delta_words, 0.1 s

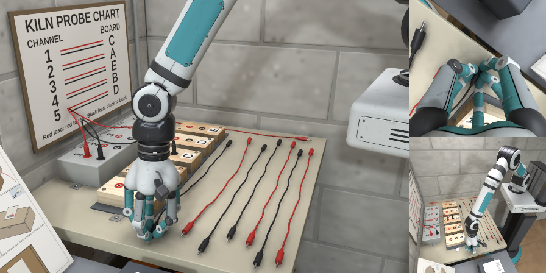R -103 453 635, -5 99 -13, -78 4 63, 8, tips 0 -12 144, 18 -7 144, 6 9 143, -6 12 145, -13 -7 145. Base. Camera 468, 0 38 93, 100 0 0

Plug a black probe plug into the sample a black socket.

R right 3 down 7 away 2 tipaway 1 tipright 1 close 8t500511493i482507491m491487489r510483488l518509488 B500500500
